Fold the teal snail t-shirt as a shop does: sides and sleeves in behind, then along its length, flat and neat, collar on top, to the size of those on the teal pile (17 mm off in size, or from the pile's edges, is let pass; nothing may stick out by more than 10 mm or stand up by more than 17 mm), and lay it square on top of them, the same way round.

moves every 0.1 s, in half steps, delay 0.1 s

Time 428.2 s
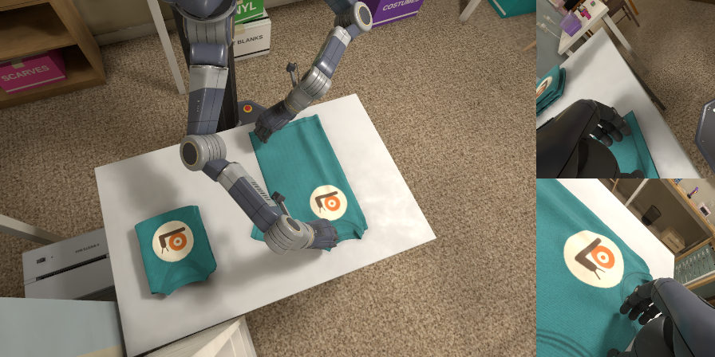C568 R538726294502600494594500534046t515516624i521577625m504578626r487578621l473579610e462684340 L507726383500600500594500534046t515483624i521423625m504422626r487422622l472420609e570681456

R498502504
L499500503
hold
hold
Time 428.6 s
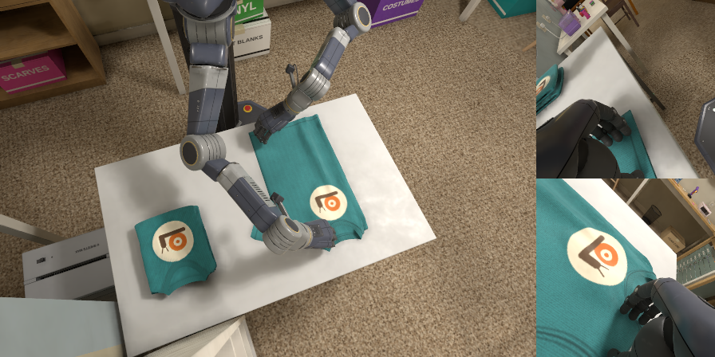C568 R538727295502600494594500534046t515516624i521577625m504578626r487578621l473579610e462684341 L507727383500600500594500534046t515483624i521423625m504422626r487422622l472420609e569682456

R498498501 L499500503
R498500501 L499502503
R499502503 L499504503
R501504502 L499504503
R501504502 L499504503
R499504503
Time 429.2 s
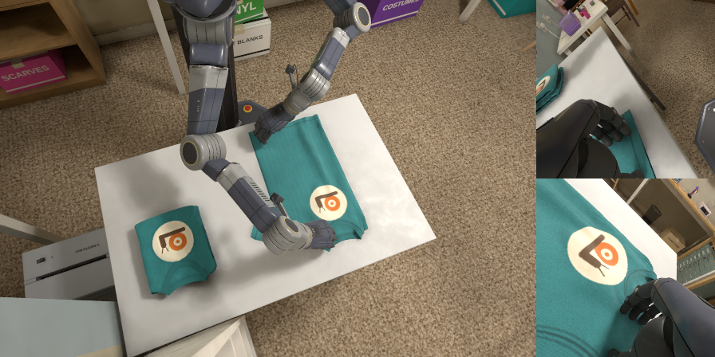C568 R538728294502600494594500534046t515516624i521577625m504578626r487578621l473579610e462685341 L507728383500600500594500534046t515483624i521423625m504423625r487422622l472420609e569682456

Ri499500500
L499506503
R498504501498500501500
hold
L501504502
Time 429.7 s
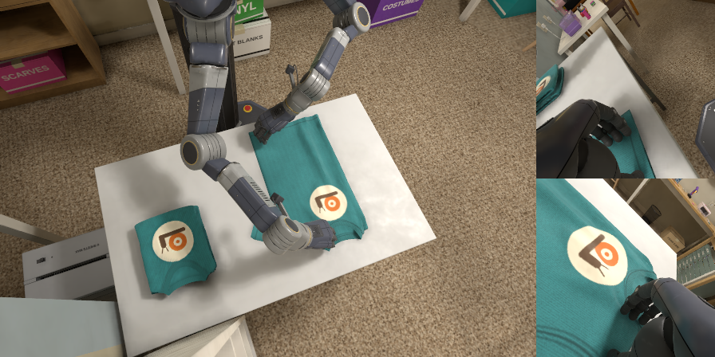C568 R538728294502600493594500534046t515516624i521577625m504578626r487578621l473579610e462685341 L507728383500600500594500535046t515484624i521423625m504423625r487422622l472420609e569682456

R498506501t501501500m501500499
hold
Ri500500501
hold
Rm499500501 Li499499500
hold
Ri501501500
Li500499500
hold
R498506504t500503500i500498500m500499500r500493500l500495500 Lt500497500i501501500m500501500r500506500l500506500
Rt500508499i500495499m500497499l500494500 Lt501491499i500504500m500502500
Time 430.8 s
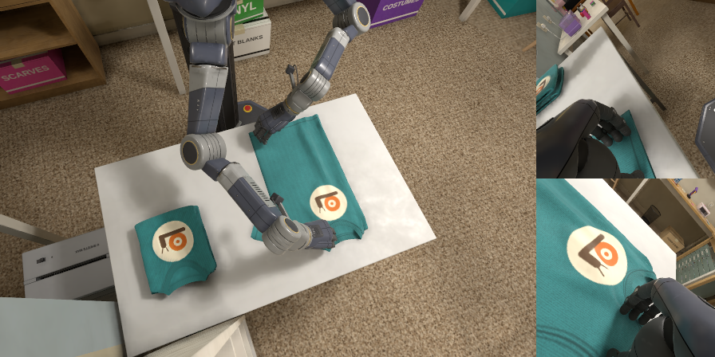C568 R538728294503600493594500534046t516516624i521577626m504578626r487578621l473579610e462685341 L507728383500600500594500534046t515484624i520423625m504423625r487422622l472420609e569682456

Rt500513498i500492499m500496499 Lt501485498i500508499m500504499
R497504502l500497500 Lt501486497i500508499m500505499r500503500l500502500
Rt501511498i500492499m500496499r500498500l500497500 L499506503t501489498i500508499m500505500r500503500l500503500
Rt500504500i500495500m500497500r500496500l500496500 L499504503t500497500i500504500r500504500l500504500
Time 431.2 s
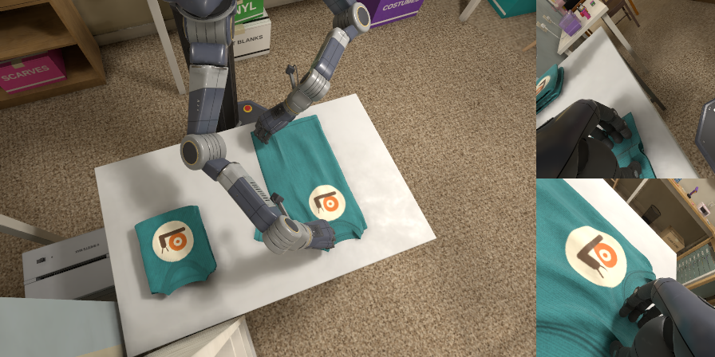C568 R538728294502600493594500534031t515527623i521571625m504574625r487571621l472573610e462685341 L507728383500600500594500534029t516471623i521429625m504426624r487428622l472426609e569682456

R499504503t500500501i500497500 Lt500502501i500501500r500504500l500505500
R499504503t499497502m500498501r500496500l500496500 Lm500502501r500504500l500504500
Rt499497501r500497500 Lt499504501r500503500l501503500
R497506502r500497500l500497500 L499506503t499504502i500499501
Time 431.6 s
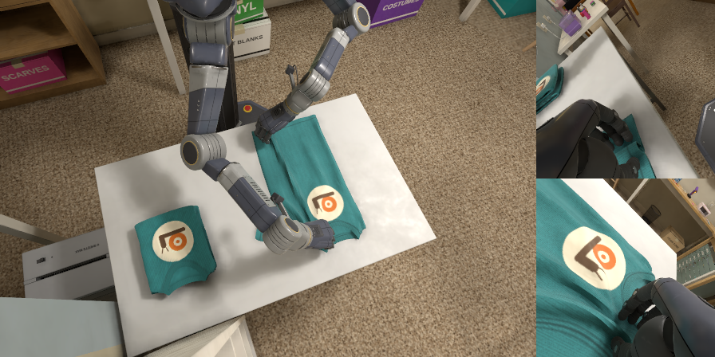C568 R538728294502600493594500534024t516530623i521567624m504570625r487567621l472569610e462685341 L507728383500600500594500535023t516469623i521432624m504430624r487433622l472431609e569682456

Rt500497500m500499500 Lt500503501
Rt500495501i500502501m500501500r500502500l500502500 L502506503t500504501i500498501m500498501r500497500l500497500
Rt500493501i500505501m500502500r500507500l500507500 L502506503t500507501i500496501m500497501r500494500l500494500
Rt500493501m500503500r500508500l500508499 Lt500507501i500495501m500496501r500493500l500493500
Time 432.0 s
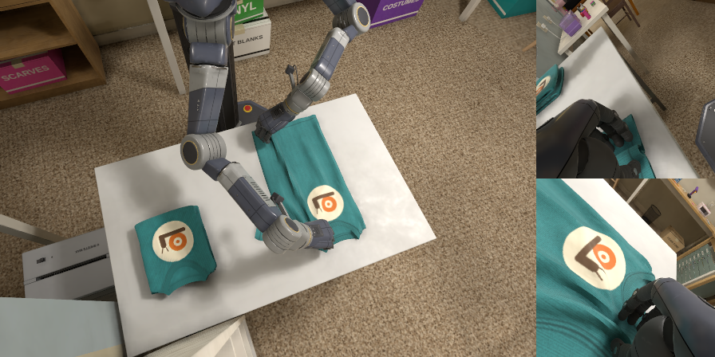C568 R538728294502600493594500534026t515528623i521567625m504570625r487566621l472568610e462685341 L507728383500600500594501535026t515472624i521432625m504431625r487433622l473431609e569682456

Rt500493501i500506501 Lt500507501
R498506501t500494501i500506501 L499504503i501495500m500496500
Rt500495501i500506501l500501500 Lt500505500
Rt500495501 Li501496500
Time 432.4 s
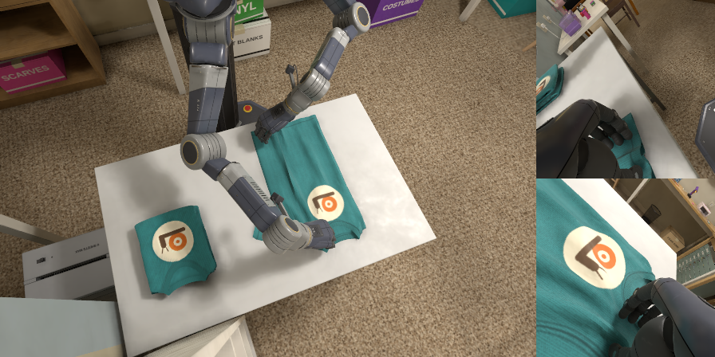C568 R538728294502600493594500534034t515522624i521571625m504573625r487573621l472575609e462685341 L507728383500600500594500535035t515478625i521428625m504428625r487427622l473425609e569682456

Rt500502500i500501500r500495500l500494500 L501506502t501500500r500503500l500502500
R498506504t501508499i500497500m500499500 Lt501491499i500503500m500501500r500505500l500505500
Rt501513497i500494499m500498499r500495500 Lt501482497i499508499m500504500
Rt501513497i500493499m500497499 Lt502474493i499513498m500506499
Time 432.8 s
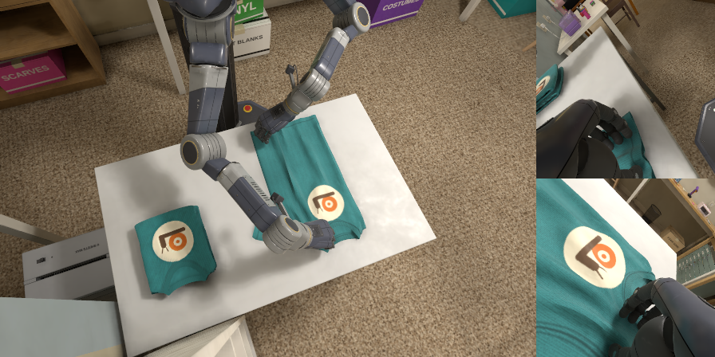C568 R538728294502600493594500534032t515525624i521571625m504572625r487568622l472570609e462685341 L507728383500600500594500534033t515475624i522428625m504427625r487431622l473428609e569682456

R498504501t501514496i500492498m500496499 L499504503t502476492i499513497m500507499r500502500l500502500
R498504501i500494499r500499500l500499500 Lt501487496m500506499r500503500l500503500
R497504502t501510497i500493499m500496500r500498500l500498500 L499504503t500500501i500503500m500503500r500504500l500504500
R497504502t500506499m500497500r500497500l500497500 Lt500505503i500501501m500501501r500504500l500504500
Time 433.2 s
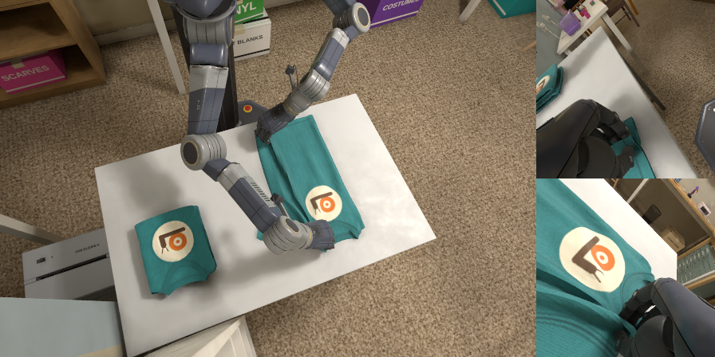C568 R538728294502600493594500534011t516540620i521563623m504568624r487566621l472568609e462685341 L507728383500600500594500534002t516454619i520438623m504435623r487434622l473432609e569682456

Rt500501501i500498500r500497500 Lt499507503i500499501r500504500l500504500
Rt499496503m500499501r500497500l500497500 L502506503t499507503r500503500l500503500
R498506501t499494503i500501501m500500501r500497500l501497500 Lt499506502m500500501r500503500l500503500
Rt499494502r500497500l501497500 Lt500505502i500498501m500499501
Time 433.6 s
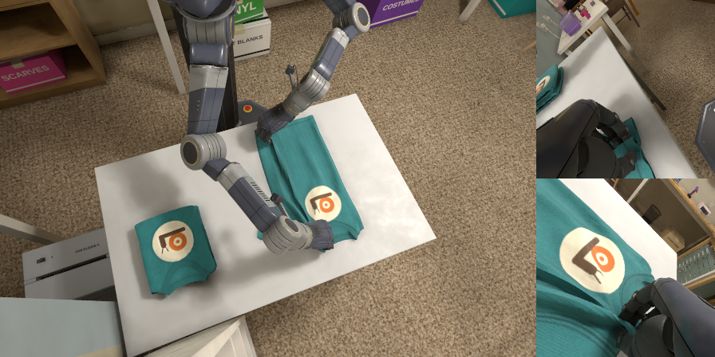C568 R538728294502600493594500534007t516541621i521560623m504565624r487563621l472565609e462685341 L507728383499600500594501535008t515461622i520439624m504436624r487438622l472436609e569682456

Rt499495502m500500501l500497500 L499506503t500505501i500498501
Rt500495501i500502501r500498500 Lt500504501i501497501
Rt500495501r500499500 Lt500504501
Rt500494501i500503501r500502500l500502500 Lt500505501r500498500l500497500
R497506502t500492502i501505502m500501501r500505500l500506500 L501504502t500507501i500496501m500498501r500495500l500495500
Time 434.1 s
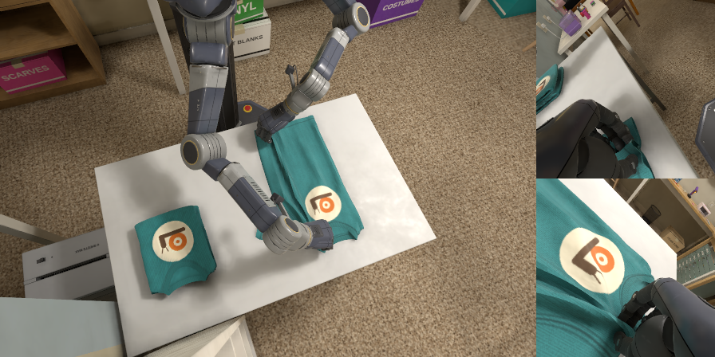C568 R538728294502600493594500534011t515537623i520560624m504564625r487560621l472562609e462685341 L507728383500600500594500535012t515464623i521438624m504436624r487440622l472438609e569682456

Rt500492502m500502501r500506500l500506500 Lt500507501r500494500l500494500
Rt500495501m500500501r500503500l500503500 L499506503t500505501i500498501m500500501r500497500l500498500
Rt500496501m500499500 Lt500499501i500498501m500499501r500504500l500504500
Rt500496501i500504501 Lt501494499i500501500m500500501
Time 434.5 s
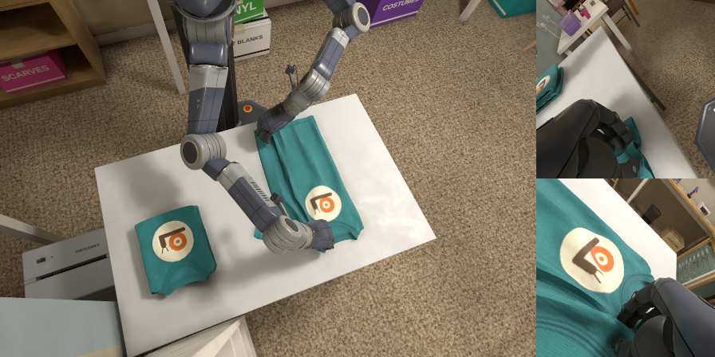C568 R538728294502600493594500534017t515531624i521562625m504565625r487565621l472567609e462685341 L507728383500600500594500535018t515469623i521437624m504436624r487434622l472433609e569682456

Lt501490498i500502500m500501500
Rt500501500i500501500r500493500l500493500 L499504503t502486496i500506499m500503499r500502500l500502500
R497506502t501507498i500497499m500497499
Rt501512497i500495499m500496499 L501504502t500494498r500502500l500502500
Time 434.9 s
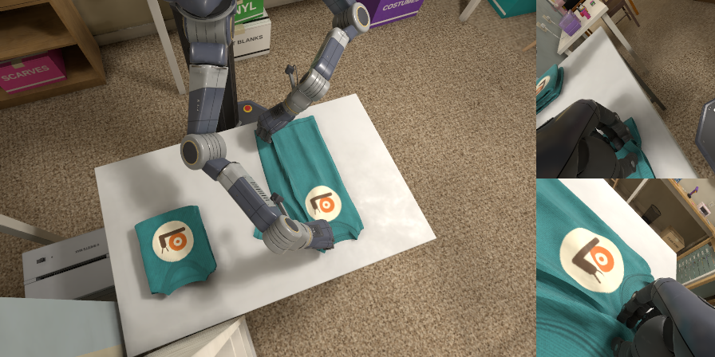C568 R538728294502600493594500534018t515531624i521562625m504564625r487564622l472566609e462685341 L507728383500600500594500535007t516460622i521440624m504438624r487440622l472438609e569682456

R499506503t501514496i500494498 L501504502t500499500i500501500
Rt501509497m500498499 Lt500502501i500499500m500500501r500502500l500502500
Rt500503500i500498500m500499500r500499500l501499500 L502506503t499504502
R497506502t500499501i500499501 Lt499505502i500498501
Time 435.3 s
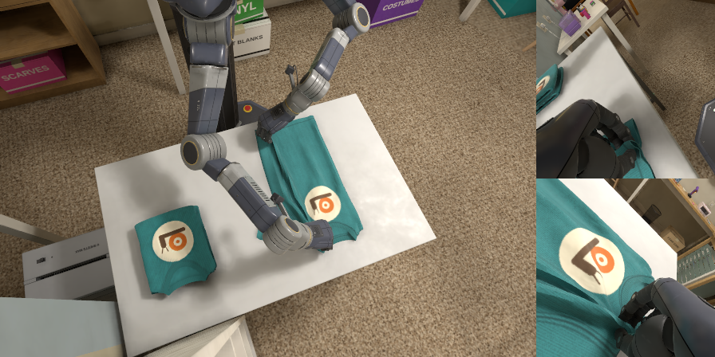C568 R538728294502600493594500534003t516542621i521558623m504560624r487558621l472560609e462685341 L507728383500600500594500534003t516458622i521441624m504439624r487442622l472440609e569682456

Rt500497502i500500501m500500501r500499500 Lm500499501
Rt500497501r500498500l500498500 Lt500504501r500501500l500501500
Rt499497501r500498500 L501506502
R497508502t499497501 Lt500503501m500500501
Rt499496501i500502501r500502500l500502500 L501504502t500503501r500499500l500498500
Ri500503501r501500500l500500501 Lt500501501m500499501r501500500l501500500
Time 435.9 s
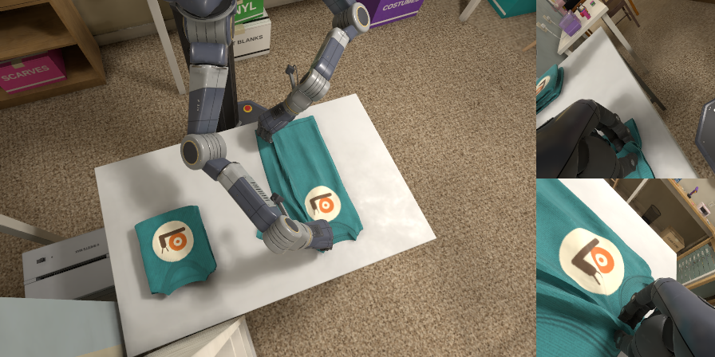C568 R538728294502600493594500534005t515539623i521557624m504560625r487556621l473558609e462685341 L507728383500600500594500535008t515463623i521441625m504439625r487443622l472441609e569682456

Rt500501500i500501500m500499500 Lt501494499i500502500m500501500r500501500
Rt501506498i500498499m500498499r500499500l500499500 L499506503t501488496i500505499m500503499
Rt501508498i500497499 Lt501488496i500506498l500501500
Rt501512496i500494499m500497499 Lt501488495i500506498m500504499r500501500l500502500
Rt502519492i500491497m500495498 Lm500503499
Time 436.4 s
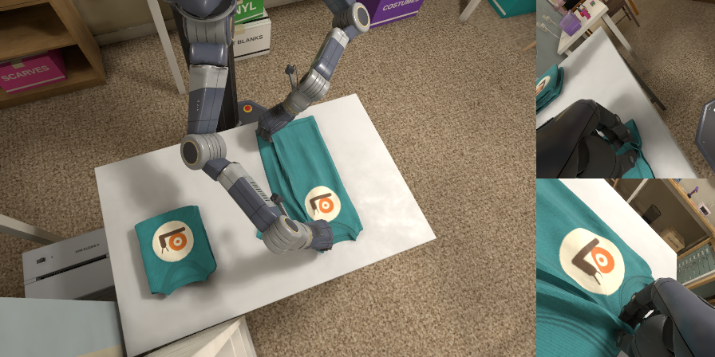C568 R538728294502600493594500534002t516541622i521557624m504559624r488556621l472558609e462685341 L507728383500600500594500535001t516458622i521443624m504441624r487444622l473441609e569682456

Rt503523489i499488495m500494498r500499500l500499500 Lt502482492i499510497m500505499
Ri499487495m501494498 Lt503477489i499513495m500506498r500501500
R497506502t503524488i499486495m501494498 Lt503476488i499514495
R498506501r500499500l500499500 Lt503475487i499515494m501506497r500501500l500501500
Rt503525487i500485494m500494497r500498500l500499500 Lr500501500
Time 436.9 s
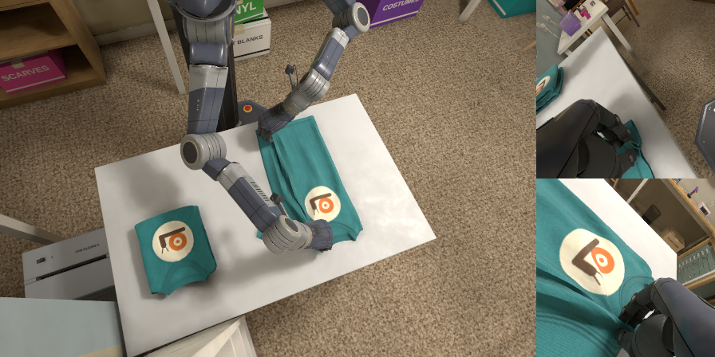C568 R538728294502600493594500534000t515542622i520557624m504557624r487555622l472557609e462685341 L507728383500600500594500535000t516457622i521442624m504443624r487445622l473443609e569682456

Rm500493497l500498500 L501506502t503475487
Ri499485494
Rt503525487
Lm500506498
Ri500484494
hold
Lt503474487r500501500
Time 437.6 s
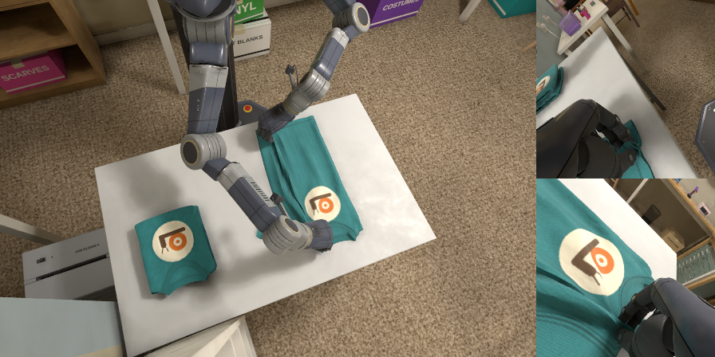C568 R538728294502600493594500534000t516542622i521557625m504556624r487553621l472555609e462685341 L507728383500600500594500534000t516457622i521442624m504443624r487446622l473444609e569682456

Rt503526487 Lm500506497
hold
Rr500499500 Li499516494m500507497l500501500
R498506504 L501502502
R498500504 L501498502
R499494503 L502490503
R501486504m500493497l500499500 L502482503499500498500i500517493
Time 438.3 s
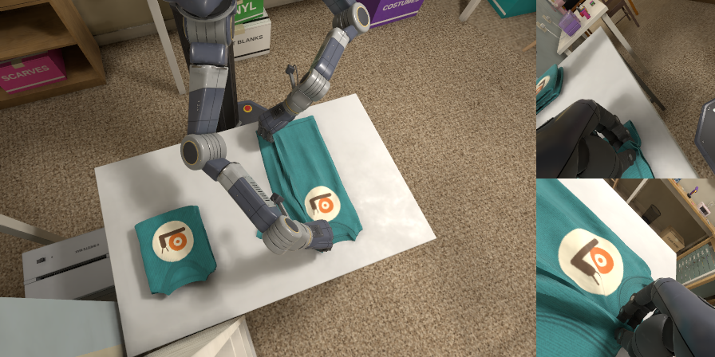C568 R538728294502600493594500534000t516543622i522557625m504556624r487552621l472555609e462685341 L507728383500600500594500534000t515457622i520442625m504443624r487446622l473445609e569682456

R503478505500500500500i498483493 L503478505r500501500
R503474505 L504476507
R506472506 L506474506
R511472505t503526487 L509474506
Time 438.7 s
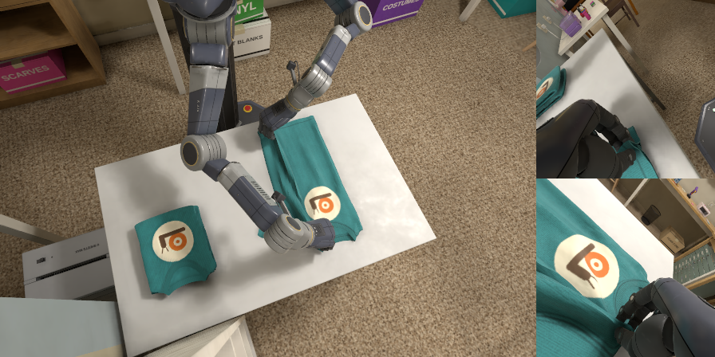C568 R539724295502600493594500534000t516543622i523557625m503556624r488552621l472554609e462684340 L508724383500600500594500534000t515457622i520442625m504443624r487447622l473445609e570681456

R514472507 L513472508500502500500
R517470508 L518470509
R520470508m501492497r500499500 L522470512
R524470511 L525470512
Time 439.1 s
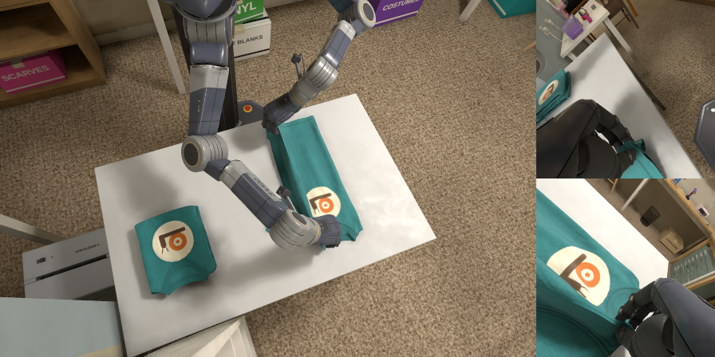C568 R542718295502600493594501534000t515544622i523556625m503556624r488552621l472554609e463682339 L511717385500600500594500534000t515457622i520442625m504443624r487447622l473445609e572679457

R527468511 L528470513
R530468513500502500500l500499500 L530470513e519482511
R530470513 L532470515
R530470513 L532470515502502499500
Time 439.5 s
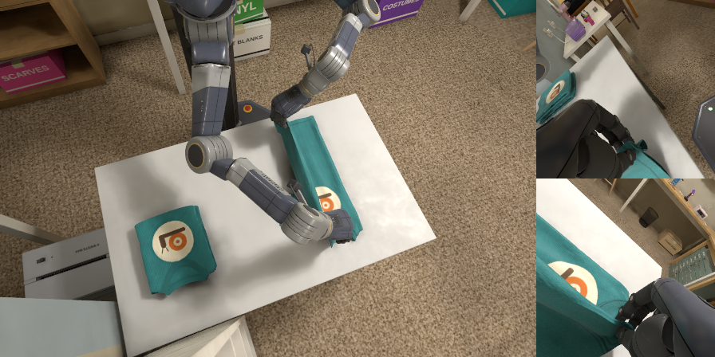C568 R548712298502600494594501534000t515544622i523556625m504556625r488551621l472554609e467679337 L517711387500600500594500534000t515457622i520442625m504443624r487447622l473445609e576676460

R530468513 L532470515
R529470515 L532472512
R528472513500502500500 L530474513
R529472512e517480489 L530474513
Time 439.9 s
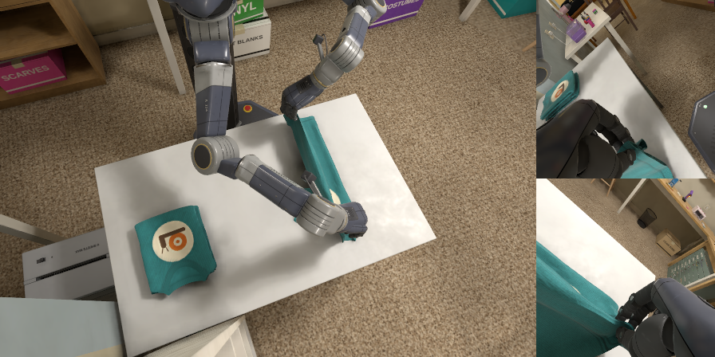C568 R555705300501600494594501533000t515544622i523556625m504556625r488551621l472553609e471676335 L525704390501600500595499533000t515457622i520442625m504443624r487447622l473445609e579673463

R529472512 L530474513500502500500
R528474513 L530474513
R528474513499502498500 L530476513
R528476513 L530478513
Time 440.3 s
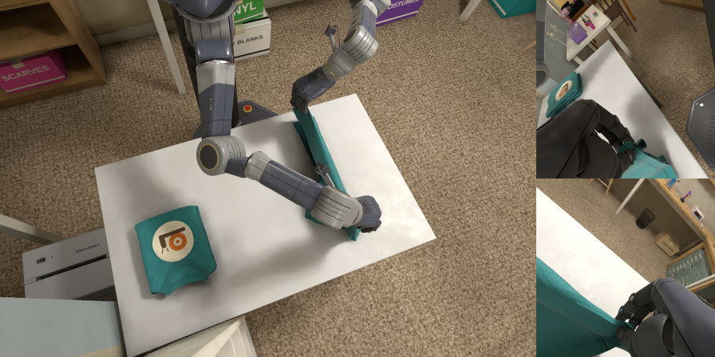C568 R561699302501600494595501533000t515544622i523556625m504556625r488551621l472553609e475672332 L532699392501600500595499532000t515457622i520442625m504443624r487447622l473445609e582671466

R526478514 L528480513
R525480512 L528480513
R524480511 L525482512
R524482511 L522484512500502500500
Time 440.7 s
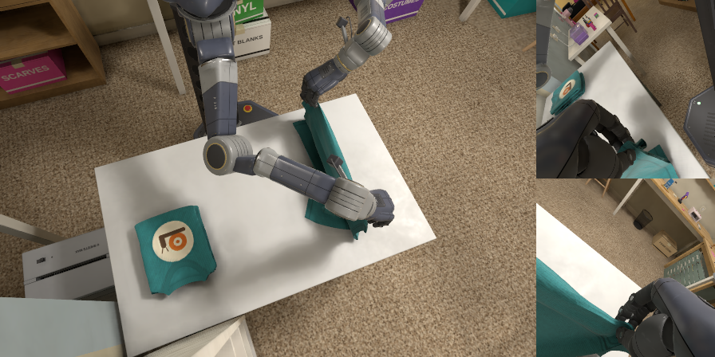C568 R567695305502600493595500532000t515544622i523556625m504556625r488551621l472553609e480670332 L539694395501600500595499532000t515457622i520442625m504443624r487447622l473445609e584669468

R521484510 L521486510e509488511
R518486509 L521488510
R516488509 L518490509
R513490508500502500500 L513492508
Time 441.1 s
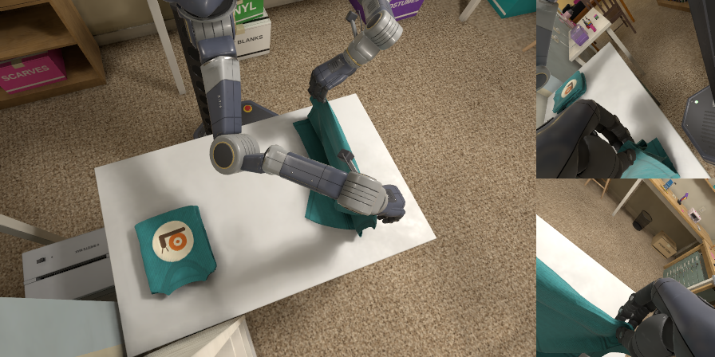C568 R572692307502600493595500532000t515544622i523556625m504556625r488551621l472553609e484667331 L544691397501600500595499531000t515457622i520442625m504443624r487447622l473445609e585667470

R509492506 L509494506
hold
hold
R499498503
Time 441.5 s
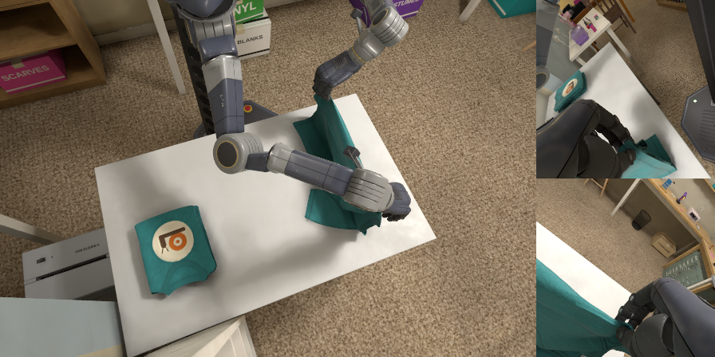C568 R575690307502600494595501531000t515544622i523556625m504556625r488551621l472553609e485666331 L546690397501600500595499531000t515457622i520442625m504443624r487447622l473445609e586667471

hold
hold
hold
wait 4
R497500502501500497500 L497500502499500498500
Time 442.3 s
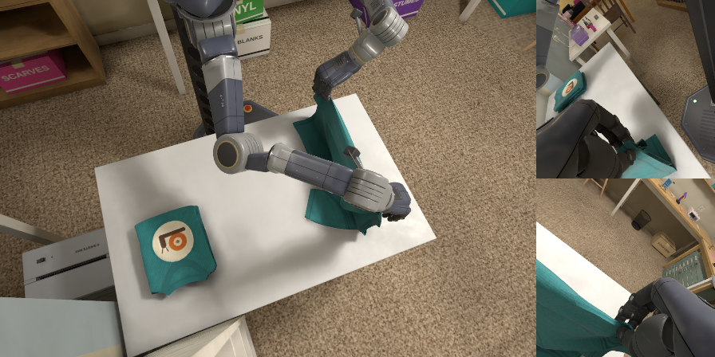C568 R575690307502600494595500531000t515544622i523556625m504556625r488551621l472553609e485666331 L546690397501600500595499531000t515457622i520442625m504443624r487447622l473445609e586667471

R494502502 L496504501501500497500
R493504500501500497500 L494506502502500496500
R493504500502500496500 L494506502501500494500
R493506500502500496500 L491506501501500494500
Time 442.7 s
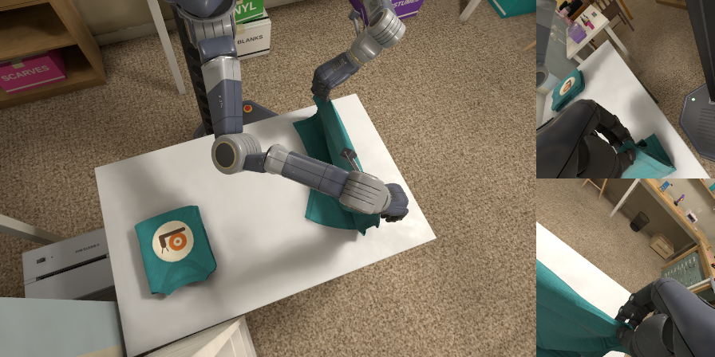C568 R574691307504600494595498531000t515544622i523556625m504556625r488551621l472553609e484667331 L545691397503600501595497531000t515457622i520442625m504443624r487447622l473445609e586666471

R491506501501500494500 L490508499501500494500
R491506501501500494500 L490508499501500494500
R490508499501500494500 L488508501501500494500
R487508499501500494500 L487510499502500492500
